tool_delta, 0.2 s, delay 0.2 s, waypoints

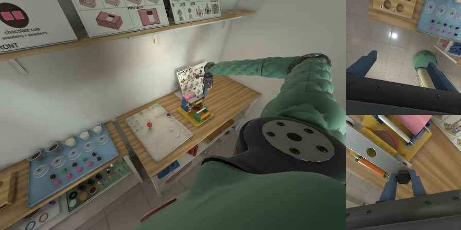R 273 624 847, 0 100 -1, 3 1 100, 29. L -848 236 -18, 0 100 0, 79 0 61, 110. Base. Head -38 47. Camera 830, 0 73 68, 100 0 0

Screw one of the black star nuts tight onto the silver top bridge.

R500500500500500501512 L500501500500500500500 B500500500 E501500
